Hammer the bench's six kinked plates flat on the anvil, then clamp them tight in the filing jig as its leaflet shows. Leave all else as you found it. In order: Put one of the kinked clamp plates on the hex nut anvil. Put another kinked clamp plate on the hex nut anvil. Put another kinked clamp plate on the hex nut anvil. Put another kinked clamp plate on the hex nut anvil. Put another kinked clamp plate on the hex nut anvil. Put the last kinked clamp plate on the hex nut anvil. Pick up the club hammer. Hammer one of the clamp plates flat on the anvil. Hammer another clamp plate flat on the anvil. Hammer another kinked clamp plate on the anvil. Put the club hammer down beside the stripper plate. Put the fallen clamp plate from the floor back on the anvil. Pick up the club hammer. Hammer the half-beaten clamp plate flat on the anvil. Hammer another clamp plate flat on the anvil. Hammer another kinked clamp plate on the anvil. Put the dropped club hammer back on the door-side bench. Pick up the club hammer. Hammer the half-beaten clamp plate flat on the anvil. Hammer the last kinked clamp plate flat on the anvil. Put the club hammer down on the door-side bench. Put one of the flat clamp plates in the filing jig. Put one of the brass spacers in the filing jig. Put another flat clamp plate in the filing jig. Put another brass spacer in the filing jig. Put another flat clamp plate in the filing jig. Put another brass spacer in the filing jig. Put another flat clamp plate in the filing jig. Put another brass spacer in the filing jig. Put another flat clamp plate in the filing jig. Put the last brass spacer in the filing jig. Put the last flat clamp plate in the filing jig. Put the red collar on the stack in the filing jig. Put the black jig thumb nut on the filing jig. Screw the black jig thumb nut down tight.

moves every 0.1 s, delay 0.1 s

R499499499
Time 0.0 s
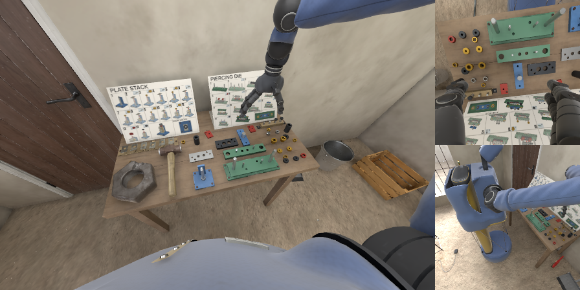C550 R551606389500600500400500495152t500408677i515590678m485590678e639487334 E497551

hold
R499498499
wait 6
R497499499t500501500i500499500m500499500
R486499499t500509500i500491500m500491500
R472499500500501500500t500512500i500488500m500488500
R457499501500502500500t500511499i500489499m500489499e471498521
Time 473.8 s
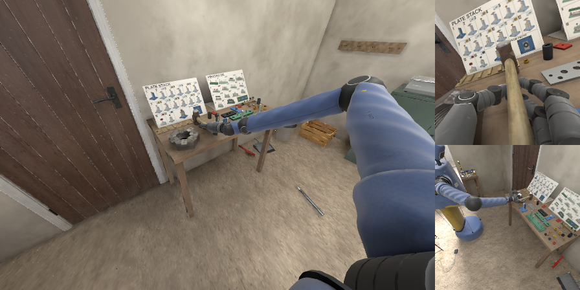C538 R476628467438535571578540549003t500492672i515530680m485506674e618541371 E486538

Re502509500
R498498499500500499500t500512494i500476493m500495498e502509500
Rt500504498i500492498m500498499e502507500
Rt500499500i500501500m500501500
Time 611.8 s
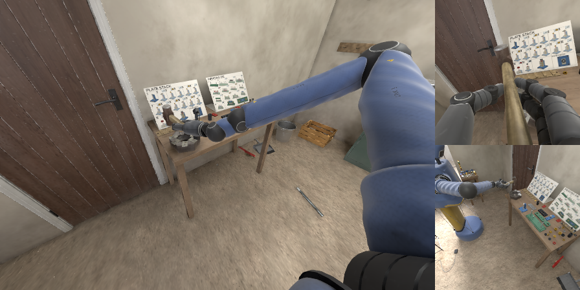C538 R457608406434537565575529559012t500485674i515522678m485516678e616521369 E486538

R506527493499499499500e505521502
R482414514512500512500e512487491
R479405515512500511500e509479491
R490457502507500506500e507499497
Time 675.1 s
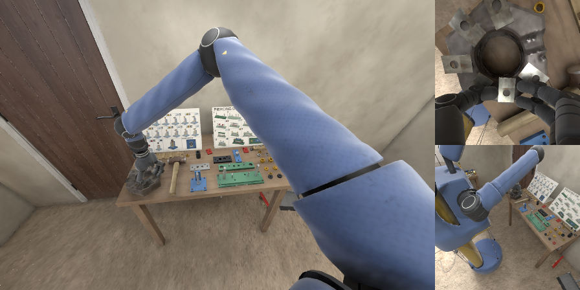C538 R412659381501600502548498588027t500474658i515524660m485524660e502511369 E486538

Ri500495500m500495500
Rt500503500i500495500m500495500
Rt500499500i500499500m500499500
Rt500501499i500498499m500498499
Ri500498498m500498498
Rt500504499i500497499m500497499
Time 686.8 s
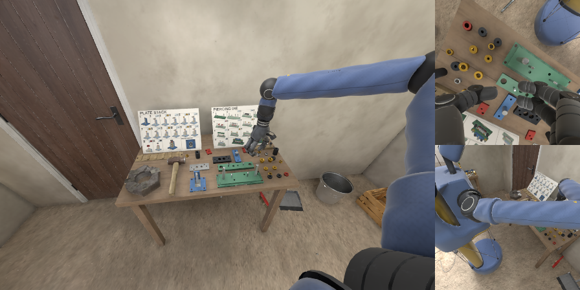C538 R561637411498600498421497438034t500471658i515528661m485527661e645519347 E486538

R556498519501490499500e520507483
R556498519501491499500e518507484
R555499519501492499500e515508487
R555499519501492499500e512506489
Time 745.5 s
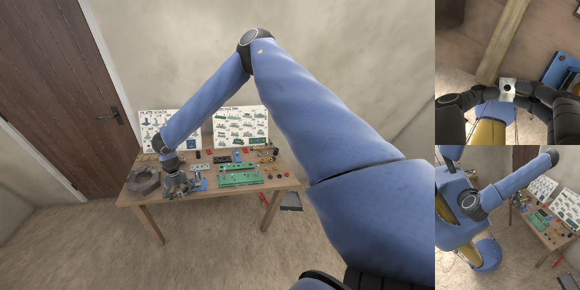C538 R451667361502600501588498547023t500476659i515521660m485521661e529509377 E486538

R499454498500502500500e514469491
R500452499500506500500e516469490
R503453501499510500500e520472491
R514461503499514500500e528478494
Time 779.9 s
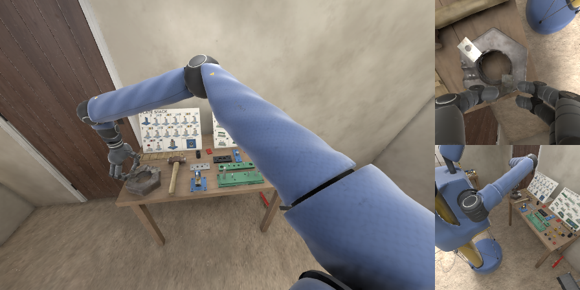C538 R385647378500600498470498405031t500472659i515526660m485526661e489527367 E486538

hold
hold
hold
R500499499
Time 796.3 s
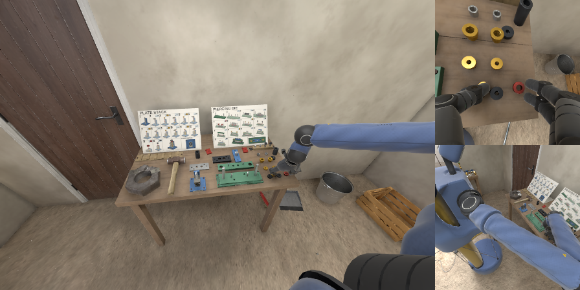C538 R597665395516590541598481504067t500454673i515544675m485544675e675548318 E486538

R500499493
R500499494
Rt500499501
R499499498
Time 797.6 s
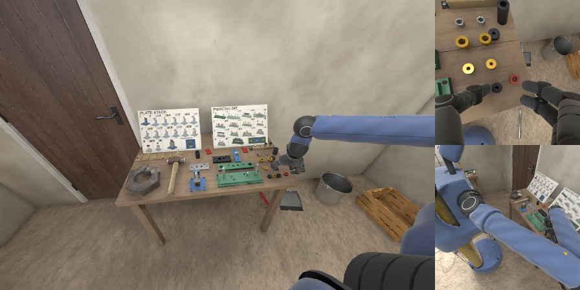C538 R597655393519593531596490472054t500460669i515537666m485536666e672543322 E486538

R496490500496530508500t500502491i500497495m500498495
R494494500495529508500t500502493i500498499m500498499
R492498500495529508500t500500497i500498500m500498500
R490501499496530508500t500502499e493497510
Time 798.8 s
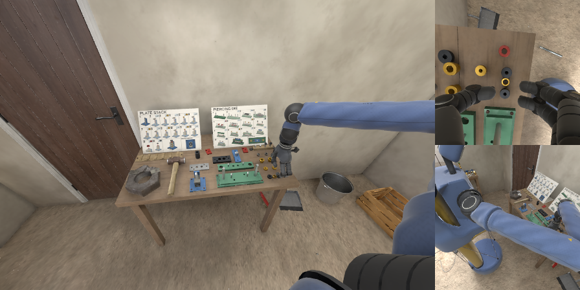C538 R585658392503600499508498400040t500467658i515530660m485530660e665541331 E486538

R499499499
hold
R499499499500500500500
hold
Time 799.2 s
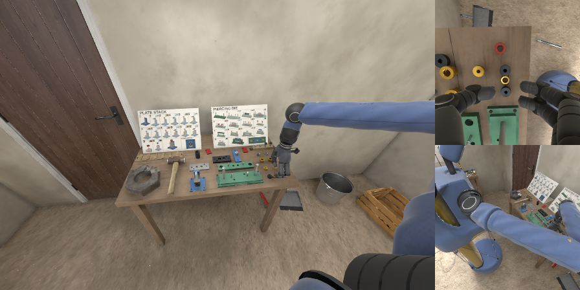C538 R585658392500600498504498400041t500468658i515531660m485531660e665541331 E486538

hold
R502509498
R503520498
R503526498
R500525499
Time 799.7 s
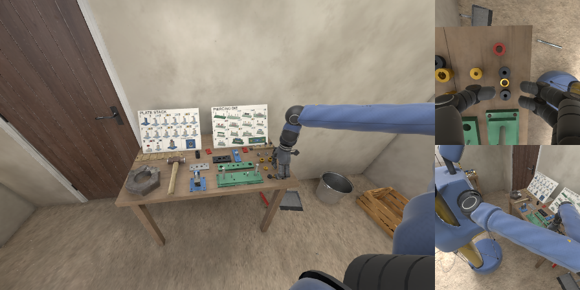C538 R586664392501600498504498400041t500468658i515531660m485531660e665544332 E486538

R500521499
R499515499
R499507498
hold
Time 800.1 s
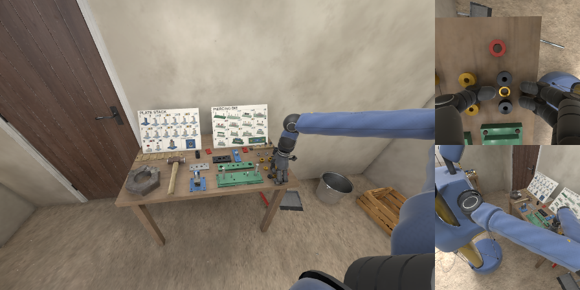C538 R586672392501600498504498400040t500468658i515531660m485531660e664547333 E486538

R500500499
Rt500500501
hold
R500499496500500501500
R500499493e505500494
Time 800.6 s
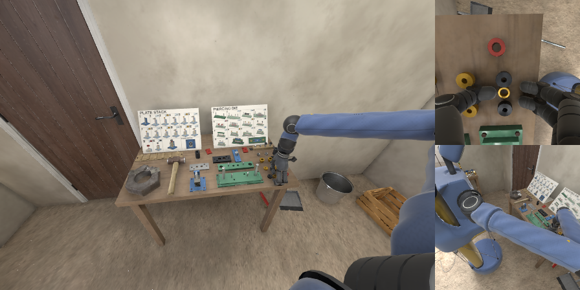C538 R586673392500600498504498400040t500468658i515531660m485531660e665547332 E486538

Re503499495
R500499496
R500499498500500500500
hold
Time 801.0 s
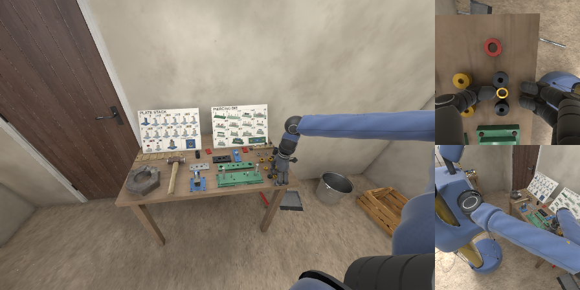C538 R586673390499600499504499400040t500468659i515531660m485531660e666546331 E486538

hold
Rt500504500i500496500m500496500
R499499499t500505500i500495500m500495500
Rm500495500
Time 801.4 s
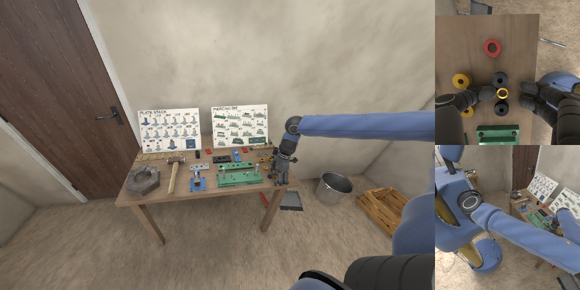C538 R586673390499600499504499400035t500471659i515528660m485528660e666547331 E486538

Rt500503500i500495500m500495500
Rt500502500i500495500m500495500
Rt500502500i500495500m500495500
Rt500503500i500495500m500495500
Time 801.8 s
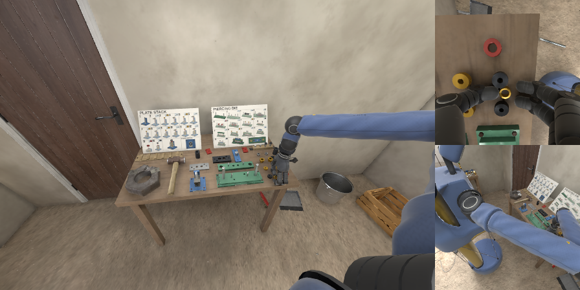C538 R586673390499600499504499400026t500474659i515522660m485522660e666547331 E486538

Rt500504500i500495500m500495500
Rt500504500i500495500m500495500
Rt500504500i500495500m500495500
Rt500504500i500495500m500495500
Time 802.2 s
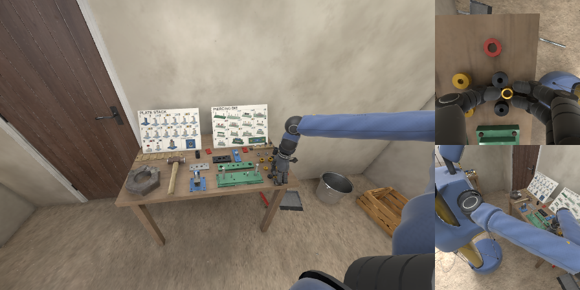C538 R586673390499600499504499400015t500479659i515516660m485516660e666547331 E486538

Rt500504500i500495500m500495500
Rt500499500i500495500m500501500
Rt500500499i500500499m500499500
Rt500502499i500499499m500498499
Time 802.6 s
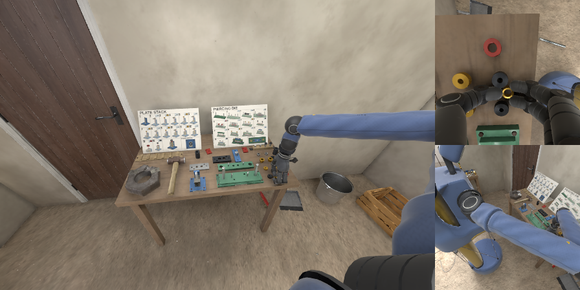C538 R586673390499600499504499400012t500479658i515513660m485515660e666547331 E486538

Rt500504499m500496499
hold
Rt500504498i500498499m500496498
Rt500504499i500497499
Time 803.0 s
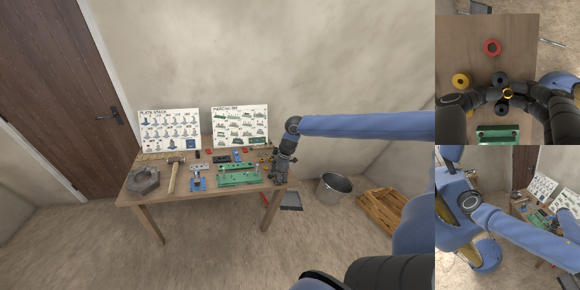C538 R586673390499600499504499400011t500480658i515513660m485514660e666547331 E486538

hold
hold
hold
Rt500504498
Rm500495498
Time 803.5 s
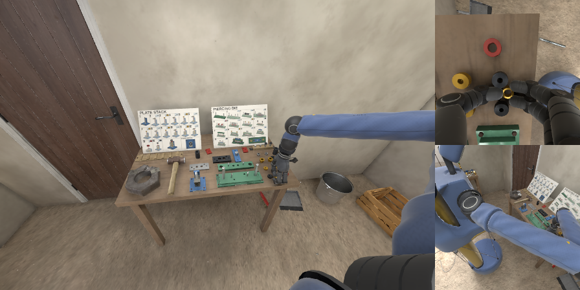C538 R586673390499600498504499400011t500480658i515513660m485514660e666547331 E486538

hold
hold
R499483499
R499466499i500496498
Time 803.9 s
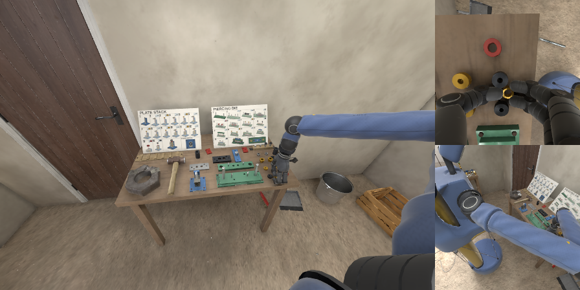C538 R586672390499600498504498400010t500481658i515513660m485514661e666546330 E486538

R499450499m500495497e505486491
R499443498e506484490
R499439499e505484491
R496441498499501499500e501483496
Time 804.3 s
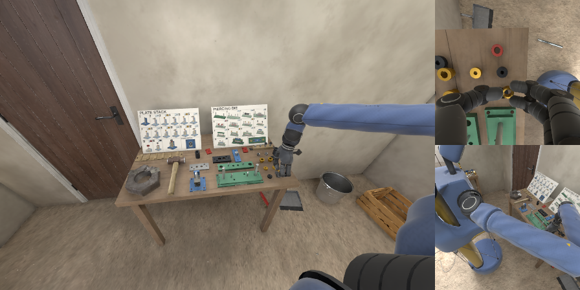C538 R586652390499600499504499400010t500481658i515513660m485514661e669540326 E486538

R481453498499503499500e492479508
R464468497499506499500e480466520
R449485496499509499500e471463530
R442494495499512500500e466471534
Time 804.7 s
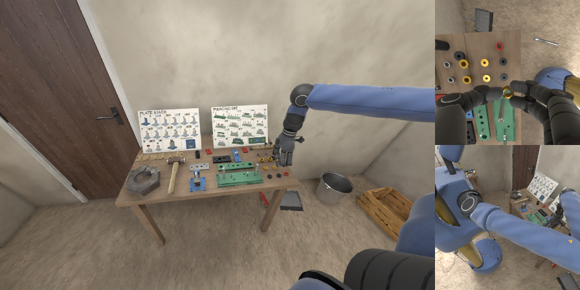C538 R576635389500600499498499400010t500481658i515513660m485514661e661527333 E486538

R439499493499515500500e465483536
R441500493500517500500e464489535
R440501493500518501500e461492535
R439500493500518501500e459493534
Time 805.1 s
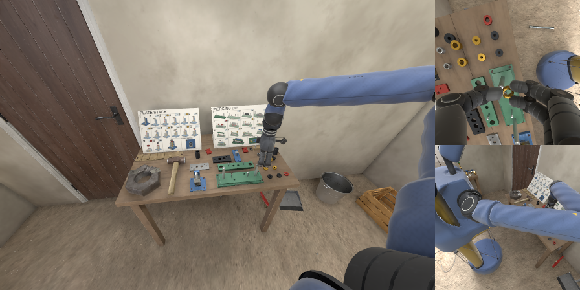C538 R552636387500600499476499403010t500481658i515513660m485514661e644520349 E486538

R439500493500519501500e457495533
R439500494500520501500e454497532
R439500493500520501500e454498530
R440500494500520501500e453500528
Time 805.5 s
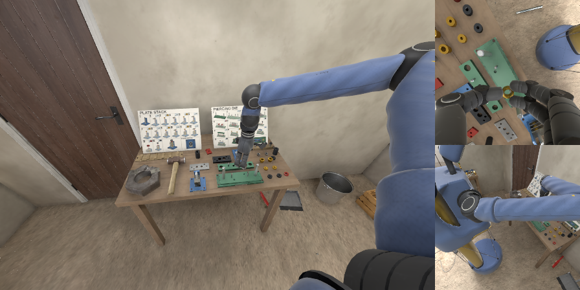C538 R527636385500600499450499414010t500481658i515513660m485514661e624517363 E486538

R440500493499519501500e452501526
R440500493500519501500e451501524
R441500493500518501500e449504522
R440500493500516501500e448500519
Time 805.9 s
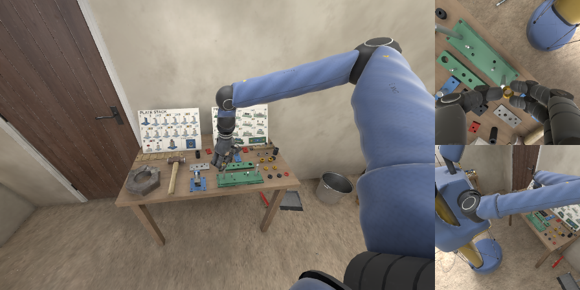C538 R503637382500600499428499431010t500481658i515513660m485514661e601516373 E486538

R442500494500514501500e444489514
R446500494500512501500e447487510
R454502495500509501500e457498509
R466508495500506501500e469508508
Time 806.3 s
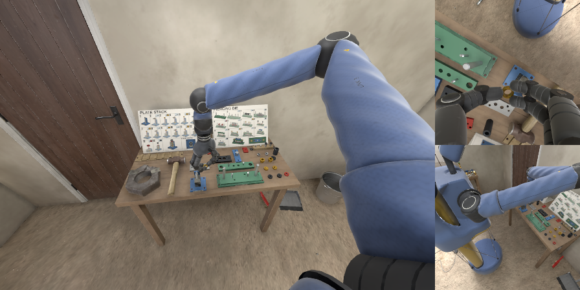C538 R480638380499600499415499447010t500481658i515513660m485514661e579513379 E486538

R480512497
R492514499501501501500
R498509499
Rt500503499m500494496
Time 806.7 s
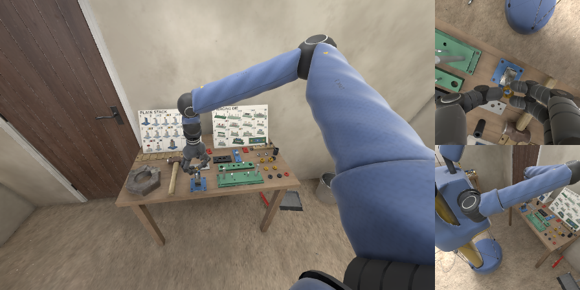C538 R473643380499600499413498450010t500481658i515513660m485514661e573516380 E486538

R499499498500500500500
hold
hold
hold
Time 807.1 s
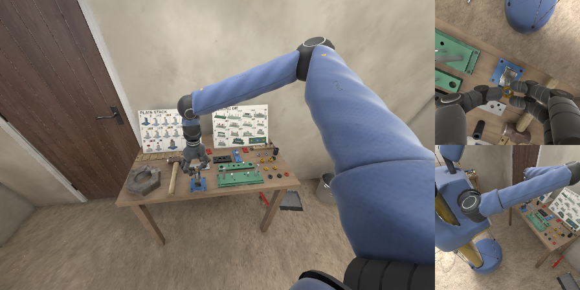C538 R473643380499600499413498450010t500481658i515513660m485514660e573516381 E486538

hold
R500498499
R500498499
R500499499
hold
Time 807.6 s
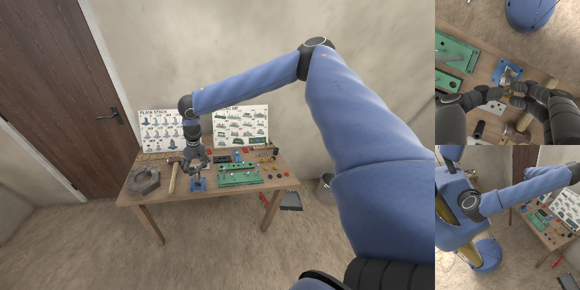C538 R473643380499600499413498450010t500481658i515513660m485514660e574516381 E486538

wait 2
R499501498
R499505498
R499509498
R499511499
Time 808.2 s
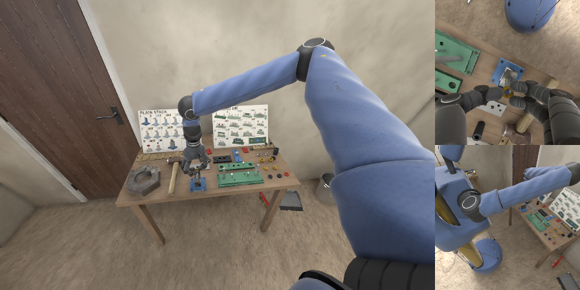C538 R473646380499600499413498450010t500481658i515513660m485514660e573518381 E486538

R500511499
R500512499
R499517498
R499522498e497516504
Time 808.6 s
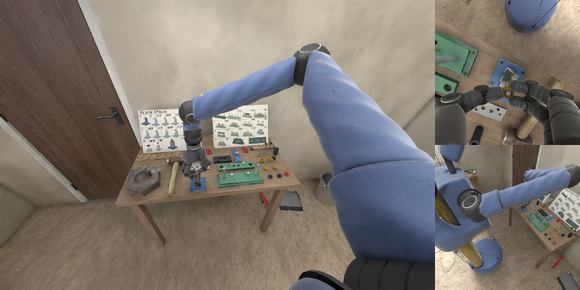C538 R473652380499600499413498450010t500480658i515512659m485513659e572522382 E486538

R500517499e497510502
R500508499e499506501
R500502499
hold
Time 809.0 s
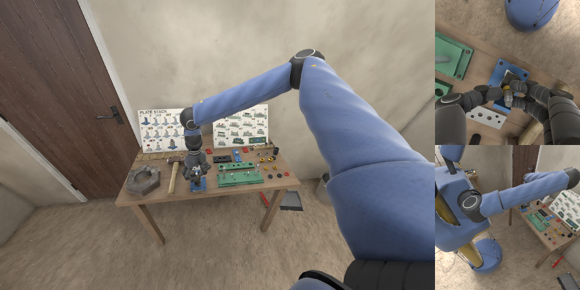C538 R473656380498600499413498450009t500480658i515512659m485513659e571524383 E486538

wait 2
Rt500502499i500498499m500498499
Rt500499500i500499500m500499500
Rt500498500i500502500m500501500
Rt500497500i500503500m500503500
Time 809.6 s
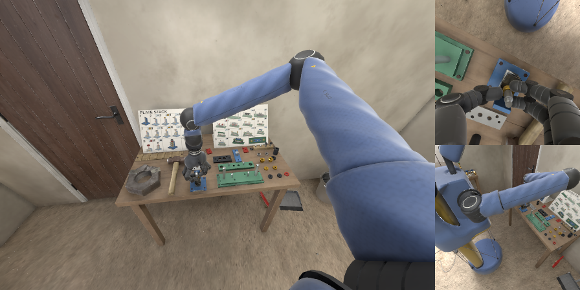C538 R473656380498600499413498450011t500480658i515513660m485513659e571524383 E486538

Rt500496500i500504500m500504500
Rt500493500i500511500m500510500
Rt500493501i500514500m500513501
Rt500496500i500510500m500510501
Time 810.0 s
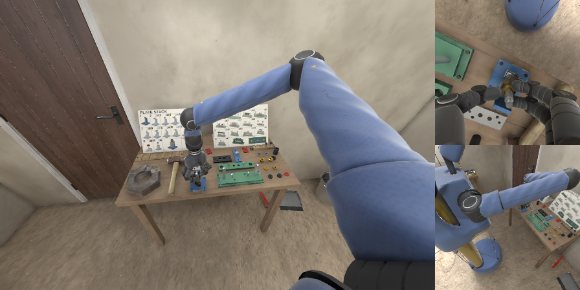C538 R473657380499600499413498450024t500474658i515520660m485520659e571525383 E486538

hold
hold
hold
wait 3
R499490498
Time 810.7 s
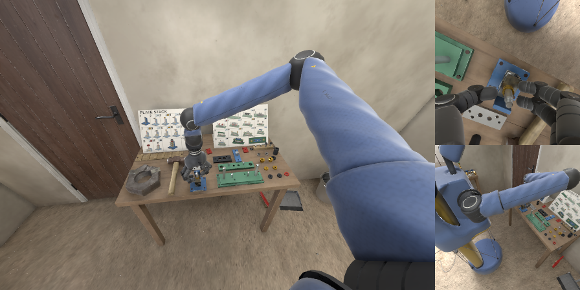C538 R473657380499600499413498450034t500471658i515528660m485527660e571525383 E486538

R499475498
R497459499
R492449500500499500500e500469492
R477456501500496499500
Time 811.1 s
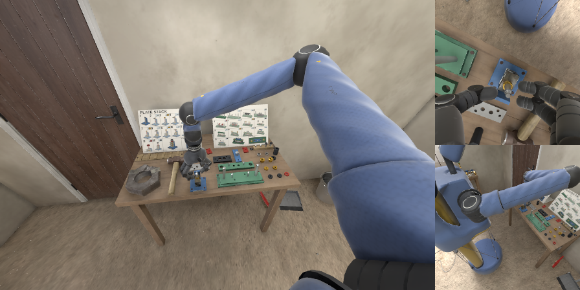C538 R471642380498600500414498450034t500471658i515528660m485527660e573516380 E486538

R457474504500490499500
R443493505499485499500
R438499507499482500500e441500501
R438501506500481500500e440498498
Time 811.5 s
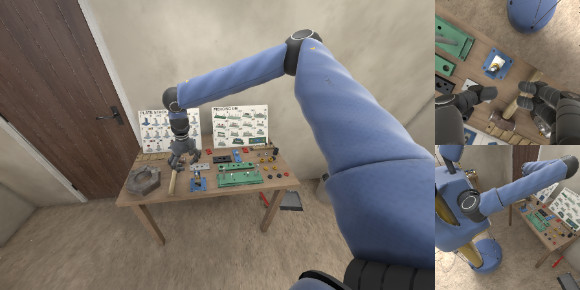C538 R454636382499600498422498437034t500471658i515528660m485527660e553512381 E486538

R439500505501479501500e440498495
R439500505501477501500
R439500506501476501500
R439501506501477501500
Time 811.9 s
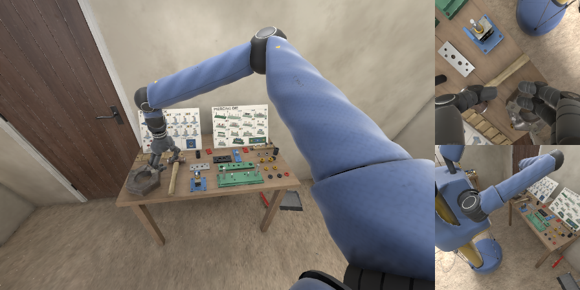C538 R429637385500600498446498416034t500471658i515528660m485528660e527511377 E486538

R439501506501477501500e439502484
R438501506501477501500e437502480
R439500506501479501500e437505477
R440501506501481501500
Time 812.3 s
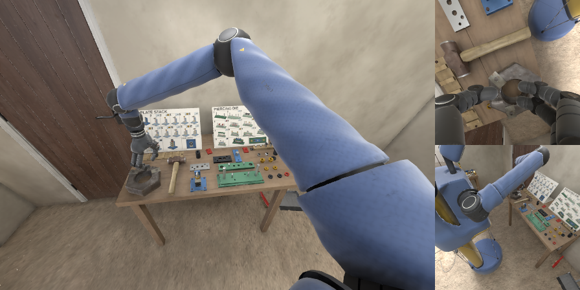C538 R404638388500600497476497403034t500471658i515528660m485528660e501512369 E486538

R442501506501484501500
R452506504501488501500
R467516503502493501500
R483522502502497501500
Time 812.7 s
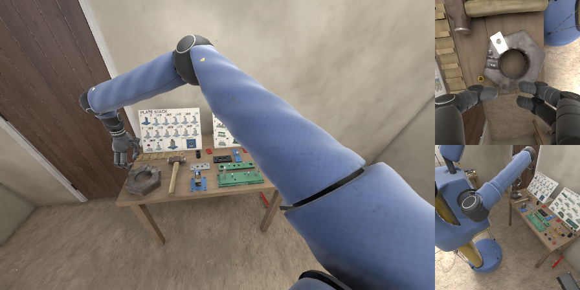C538 R381641391501600497498497400034t500471658i515528660m485528660e481518360 E486538

R495522501
R500515500
hold
hold
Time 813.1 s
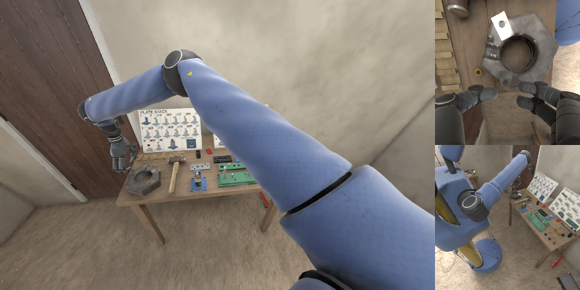C538 R379648391500600498499498400034t500471658i515528660m485528660e478522359 E486538

hold
hold
hold
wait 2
R501499499
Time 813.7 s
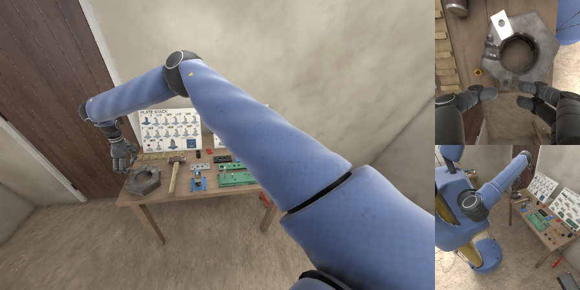C538 R380648391500600498498498400034t500471658i515528660m485528660e478522360 E486538

hold
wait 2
R501507500
R502516501
R502521501e499527506
